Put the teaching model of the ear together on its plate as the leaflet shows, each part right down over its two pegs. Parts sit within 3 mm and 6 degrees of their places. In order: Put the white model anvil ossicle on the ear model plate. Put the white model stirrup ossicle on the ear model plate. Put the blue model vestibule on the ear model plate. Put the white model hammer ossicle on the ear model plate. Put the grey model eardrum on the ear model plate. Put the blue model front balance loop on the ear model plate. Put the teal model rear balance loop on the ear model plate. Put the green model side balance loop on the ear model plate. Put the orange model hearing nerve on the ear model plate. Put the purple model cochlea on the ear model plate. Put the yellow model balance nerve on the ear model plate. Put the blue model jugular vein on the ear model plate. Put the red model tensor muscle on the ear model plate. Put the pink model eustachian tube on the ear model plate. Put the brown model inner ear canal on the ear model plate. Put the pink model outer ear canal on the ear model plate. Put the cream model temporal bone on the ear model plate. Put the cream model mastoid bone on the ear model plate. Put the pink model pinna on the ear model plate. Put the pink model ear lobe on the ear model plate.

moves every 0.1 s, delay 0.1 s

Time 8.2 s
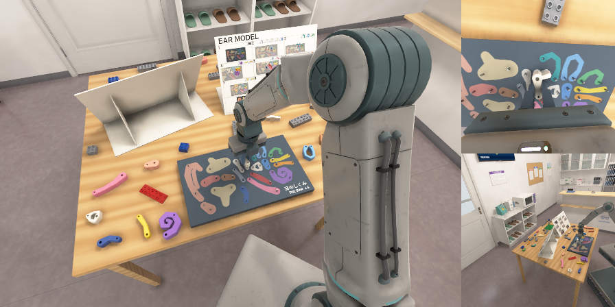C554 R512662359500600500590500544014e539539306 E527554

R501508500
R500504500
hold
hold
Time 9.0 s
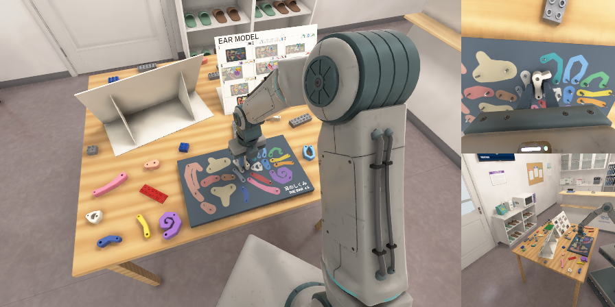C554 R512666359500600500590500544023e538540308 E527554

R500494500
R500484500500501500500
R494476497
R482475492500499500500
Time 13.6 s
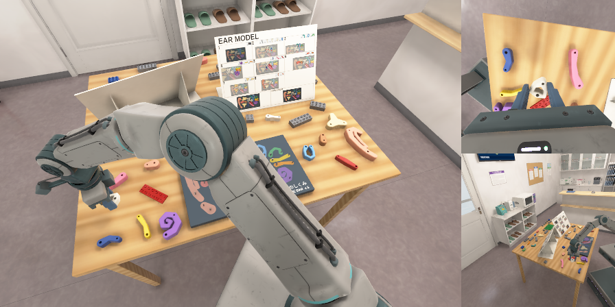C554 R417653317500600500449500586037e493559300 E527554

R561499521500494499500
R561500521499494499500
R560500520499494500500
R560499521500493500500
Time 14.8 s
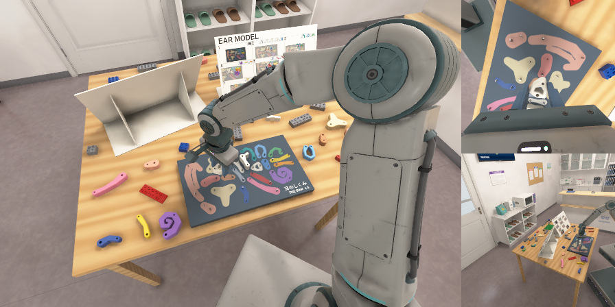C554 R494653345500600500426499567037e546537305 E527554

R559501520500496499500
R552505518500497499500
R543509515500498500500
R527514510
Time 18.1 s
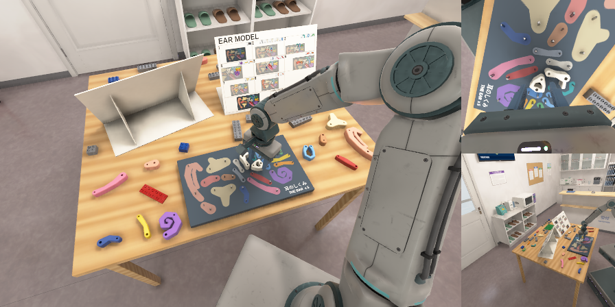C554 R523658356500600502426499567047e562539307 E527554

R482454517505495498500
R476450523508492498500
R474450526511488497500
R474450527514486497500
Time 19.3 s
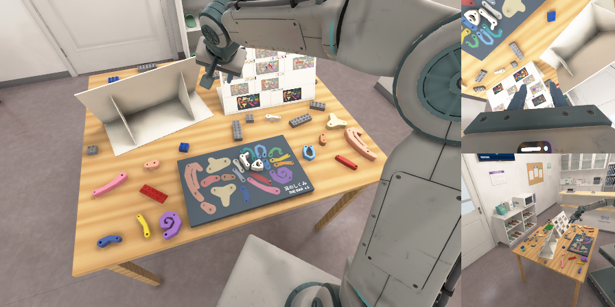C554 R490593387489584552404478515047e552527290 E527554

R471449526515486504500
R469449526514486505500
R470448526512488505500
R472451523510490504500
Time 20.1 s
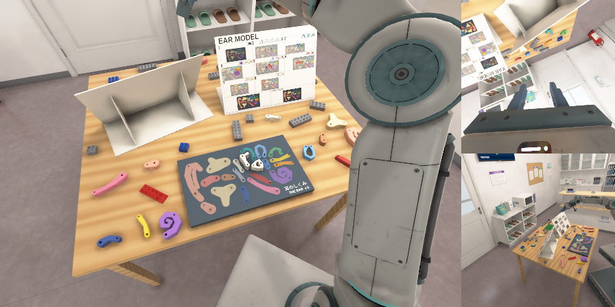C554 R467553406464565567407469480047e547534302 E527554

R497493503501500500500
hold
hold
R502510497500500500516
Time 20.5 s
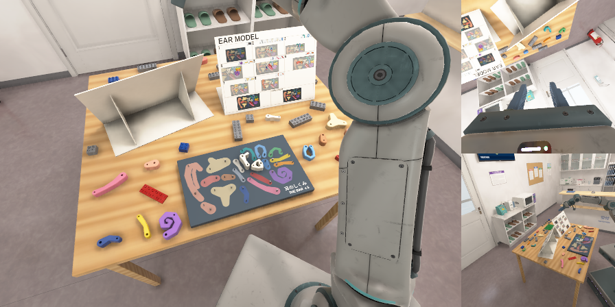C554 R466551407464565567407469480047e543537304 E527554

R504522494499502500500
R509537491496509499500
R512549488493517497500
R514554485488526496500
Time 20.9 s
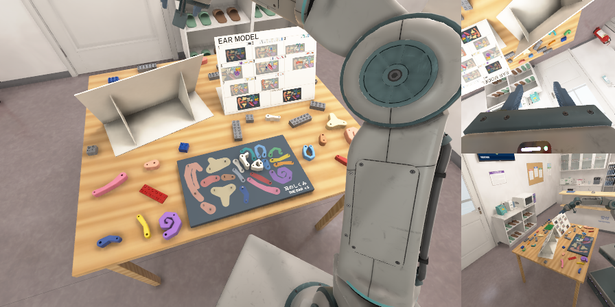C554 R468563404471568568405470490063e545534301 E527554

R516555485485533497500
R516554484484537498500
R515553483483538500500
R513553483483537503500
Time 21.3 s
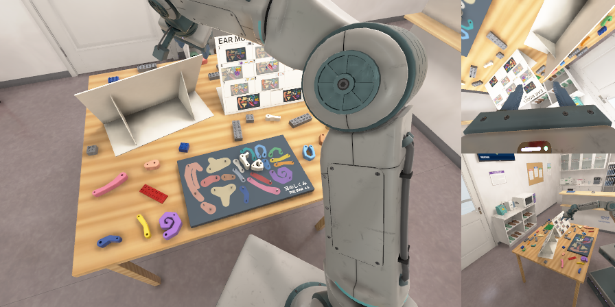C554 R475586398505582557412476542063e536535301 E527554

R512553483484537505500
R512553482485537507500
R510552481487537510500
R509552482488537512500e506517519
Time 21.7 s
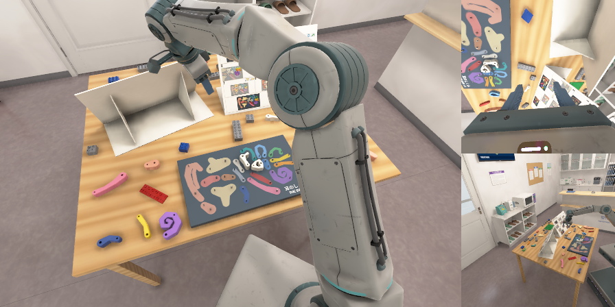C554 R480610390521594528450485585063e528544309 E527554

R508552483489537513500
R507552484491537514500
R507552484494535514500
R507550485496527512500
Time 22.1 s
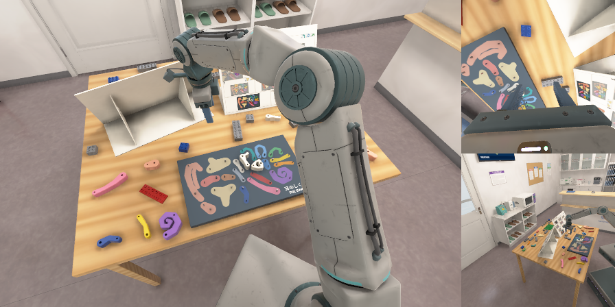C554 R483632383510599504505495600063e532550316 E527554

R507546487498518508500
R506537490499509504500
R505526493500503502500
R503513497500501501500
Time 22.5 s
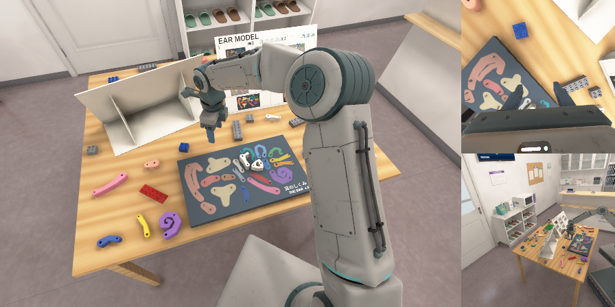C554 R486651378500600500529500596063e537552319 E527554

R501504499
hold
hold
hold
R500495500e501495500
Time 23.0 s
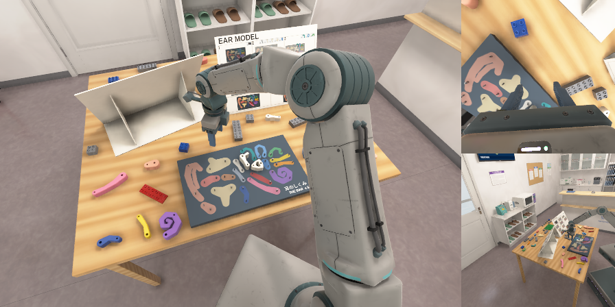C554 R487653378500600500529500596063e537552319 E527554

R500487500e501488500
R500480500e500481499
R500475500e500478498
R500476500e501478499
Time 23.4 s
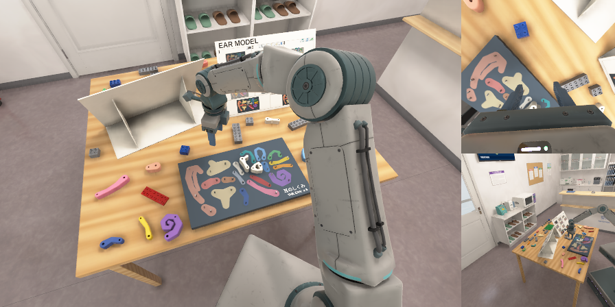C554 R487652378500600500529500596063e537553319 E527554

R500478499e501479500
R500479500e500479500
R500479500e500479500
R500479500e500479500
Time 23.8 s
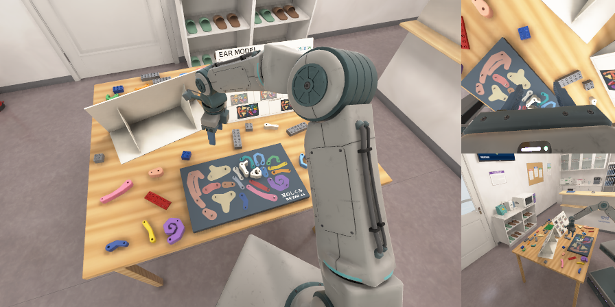C554 R487651378500600500529500596063e538553319 E527554

R500481500e500480500
R500485500e499482501
R500492500e499489502
hold
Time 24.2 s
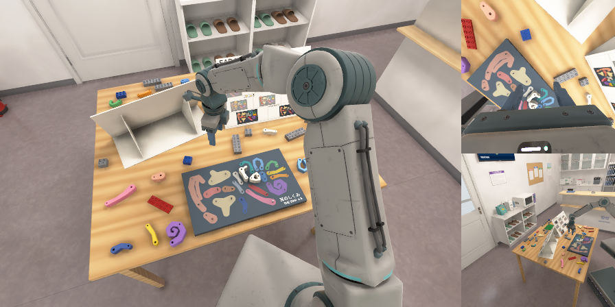C554 R486652378500600500529500596063e537553319 E527554

hold
hold
hold
hold
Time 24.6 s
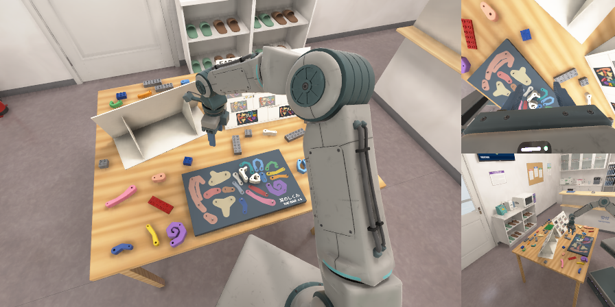C554 R486653378500600500529500596063e537552319 E527554

B501500497
B502500490
B504500480
R501500500 B505500470
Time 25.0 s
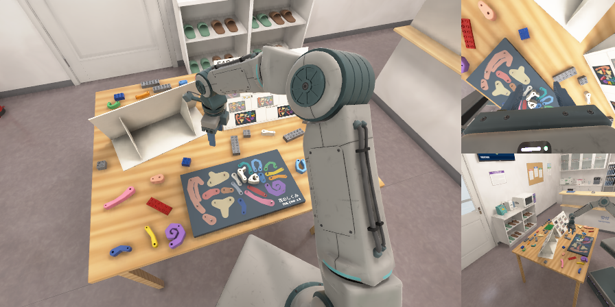C554 R486653378500600500529500596063e537552319 E527554

R502500500 B507500462
B508500455
B510500449
B511499442
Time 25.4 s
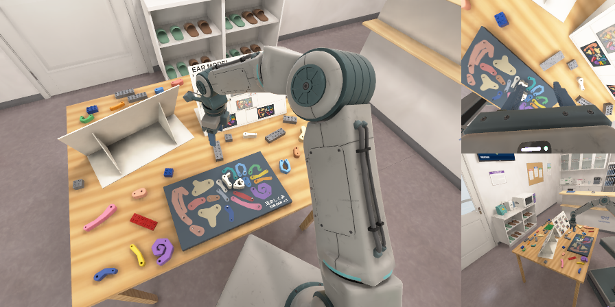C554 R487653378500600500529500596063e536552319 E527554

R501500500 B512499436
B513499430
B514499426
B515499422
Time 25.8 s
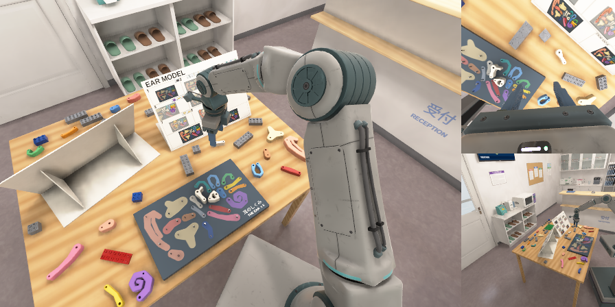C554 R487653378500600500529500596063e535552318 E527554

B515499419
R501499500 B516499417
B516499416
B516499416
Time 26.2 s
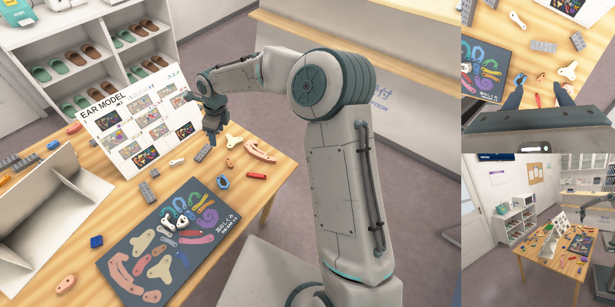C554 R487653378500600500529500596063e535552318 E527554

R500500500 B516498417
B515499419
B515499423
B514499427
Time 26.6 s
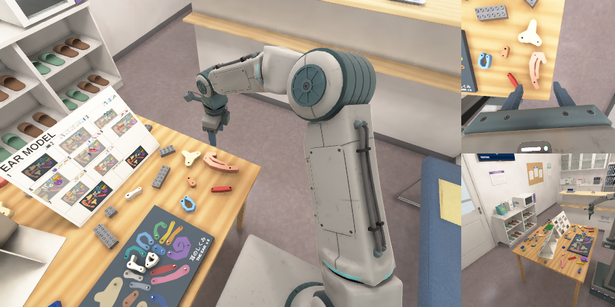C554 R487653378500600500529500596063e535552318 E527554

B513499430
B512499435
B511499442
B510499449
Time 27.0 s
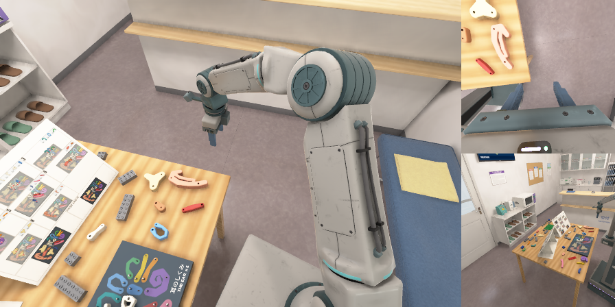C554 R487653378500600500529500596063e535552319 E527554

B509499456
R499499499 B507499464
B505499472
B504499481
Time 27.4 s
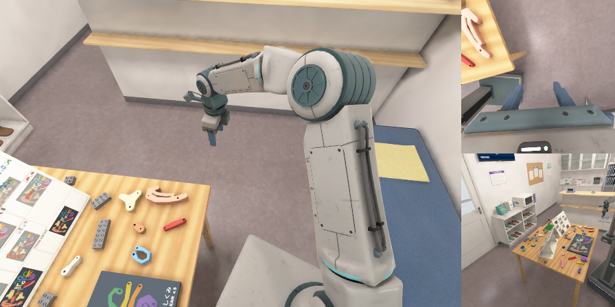C554 R487653378500600500529500596063e536552319 E527554

R499500499 B502499489
B501499497
R499500499 B503499502
B507499507
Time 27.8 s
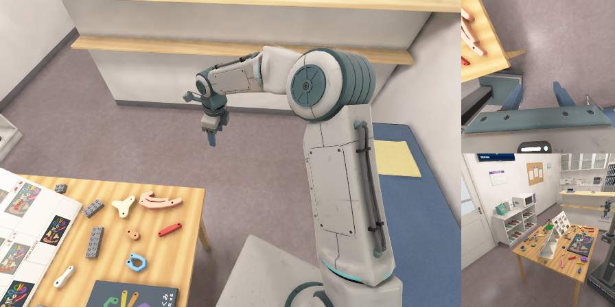C554 R487653378500600500529500596063e538552319 E527554

B511499511
B515500516
B519500521
R499500500 B523500524
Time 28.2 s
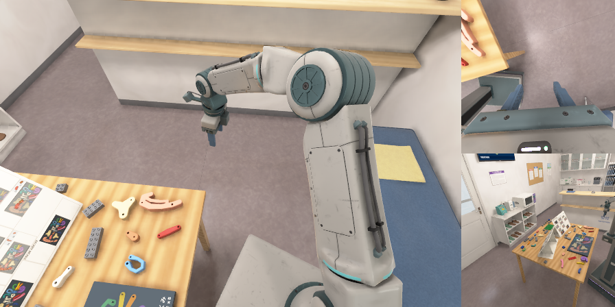C554 R487653378500600500529500596063e538552319 E527554

B527500527
B530501532
B534501537
B538501539
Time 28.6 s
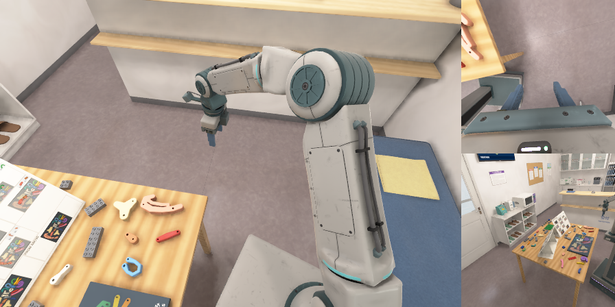C554 R486653378500600500529500596063e537552318 E527554

B541502541
B544502545
B548503547
B551503549
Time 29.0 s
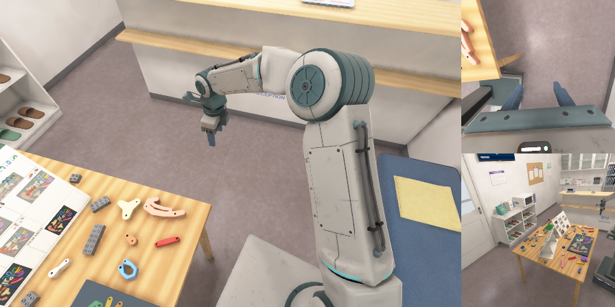C554 R486653378500600500529500596063e538552317 E527554

B554503551
B557503552
B559504554
R500500500 B562504557
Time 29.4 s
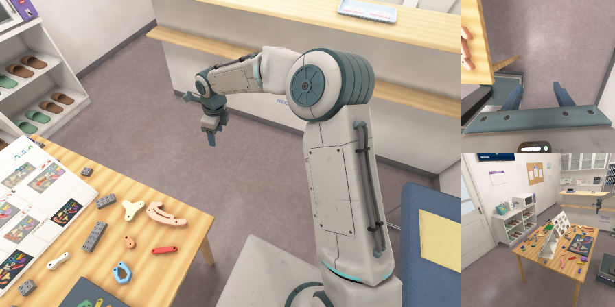C554 R486653378500600500529500596063e537552317 E527554

B564504557
B566505558
B568505560
B570505561
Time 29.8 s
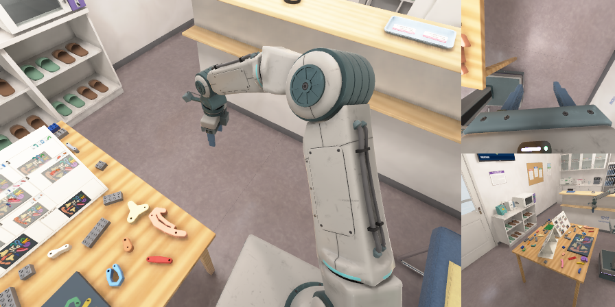C554 R486653378500600500529500596063e537552316 E527554

B571505560
R500500500 B572505563
B574505564
R499500500 B575505565
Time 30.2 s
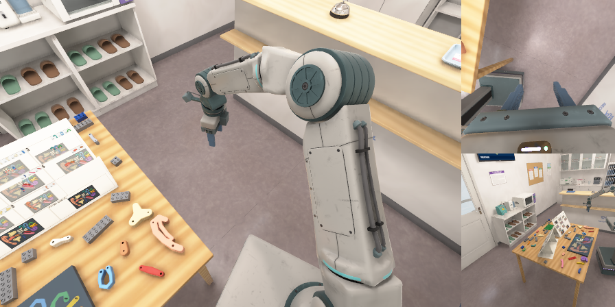C554 R486653378500600500529500596063e537552316 E527554

B575505565
B575506566
B576506566
B576506565
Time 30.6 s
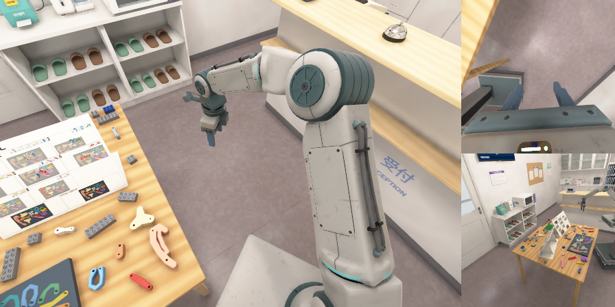C554 R486653378500600500529500596063e537552316 E527554

B576505564
B575505565
B574505565
B574505565
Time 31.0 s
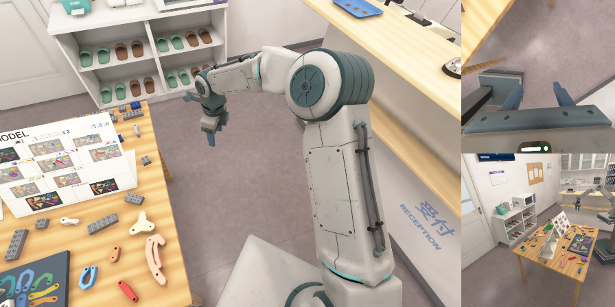C554 R486653378500600500529500596063e537552316 E527554

B573505563
B572505562
B570505560
B568505558
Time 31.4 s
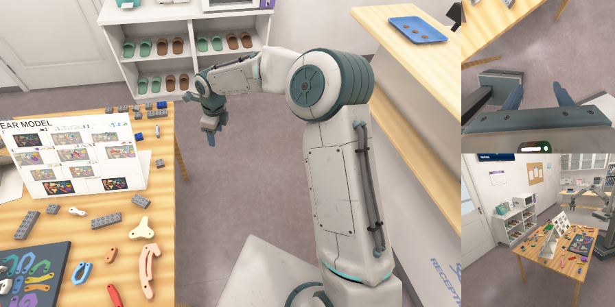C554 R486653378500600500529500596063e537552316 E527554

B567504555
B565504553
B562504551
B560503550
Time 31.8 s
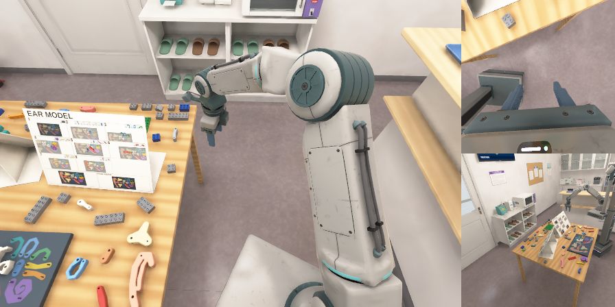C554 R486653378500600500529500596063e537552316 E527554

B558503546
B555502544
R501500500 B552502542
B549502540
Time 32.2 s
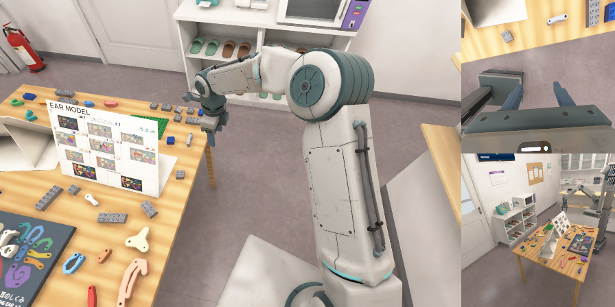C554 R486653378500600500529500596063e537552317 E527554

B546502538
B543501534
B539501531
B536501529
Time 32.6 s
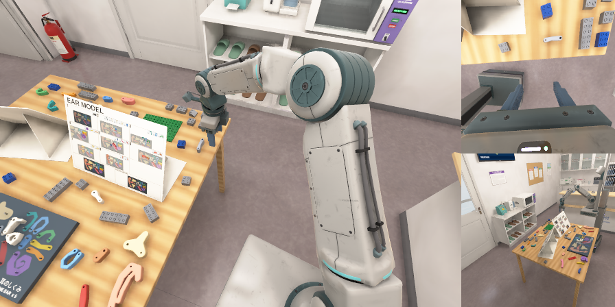C554 R486653378500600500529500596063e537552317 E527554

B532501526
B529500522
B525500519
B521500516
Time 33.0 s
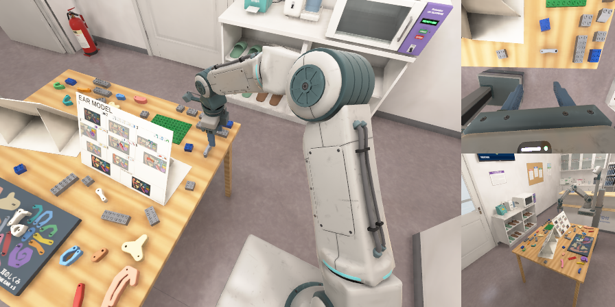C554 R486653378500600500529500596063e537552318 E527554

R501500500 B517500514
B514500512
B510500509
B505500506
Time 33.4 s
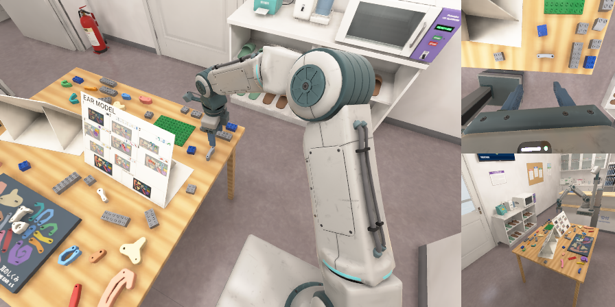C554 R486653378500600500529500596063e537552319 E527554

B503500503
B507500503
B517500502
B528500501
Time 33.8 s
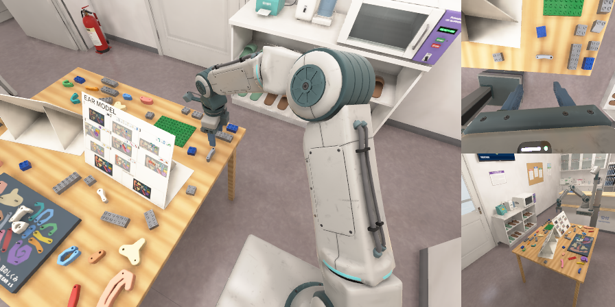C554 R487653378500600500529500596063e537552319 E527554

B539500498
R501500501 B547499496
B555499496
B560499498
